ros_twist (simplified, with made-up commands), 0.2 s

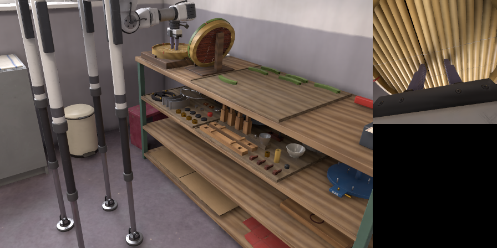R 744 354 903, 0 1 -100, -3 -100 -1, 42. Base. Camera -412 -1375 1365, 53 72 -44, 81 -58 2

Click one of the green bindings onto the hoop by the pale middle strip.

twist: {linear: {x: 0.000, y: 0.000, z: 0.070}, angular: {x: 0.00, y: 0.00, z: 0.00}}
gripper: {position: 0.053}
cmd_vel: {linear: {x: 0.000, y: 0.000}, angular: {z: 0.00}}
